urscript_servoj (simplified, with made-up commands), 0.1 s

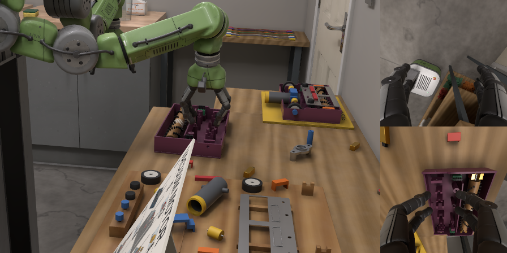R joints -19 -23 83 48 143 131 -22, 460 -18 91, 1 18 -98, -100 5 0, 47, tips 19 -32 147, 18 31 146, -18 31 146, -18 -32 147. L joints 88 -39 78 69 127 139 -118, 90 529 57, 0 0 -100, 92 39 0, 126, tips 18 74 147, 18 -74 147, -18 -74 147, -18 74 147. Torso joints 699. Base. Camera 518 -1261 524, -7 93 -35, 99 9 4
right: servoj([-0.3381, -0.3948, 1.4432, 0.8380, 2.4881, 2.2850, -0.3905])
right: rq_move(160)
right: set_thumb([0.019, -0.032, 0.147])
right: set_index([0.018, 0.031, 0.146])
right: set_middle([-0.018, 0.031, 0.146])
right: set_ring([-0.018, -0.032, 0.147])
left: servoj([1.5422, -0.6772, 1.3639, 1.2034, 2.2187, 2.4179, -2.0608])
left: rq_move(0)
left: set_thumb([0.018, 0.074, 0.147])
left: set_index([0.018, -0.074, 0.147])
left: set_middle([-0.018, -0.074, 0.147])
left: set_ring([-0.018, 0.074, 0.147])
set_torso([0.699])
set_base([0.000, 0.000, 0.0000])

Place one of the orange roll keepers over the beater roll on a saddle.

right: servoj([-0.1933, -0.4341, 1.4715, 0.8615, 2.3968, 2.3836, -0.6124])
right: set_ring([-0.018, -0.032, 0.146])
left: servoj([1.5414, -0.6827, 1.3784, 1.2016, 2.2095, 2.4297, -2.0689])
set_torso([0.696])
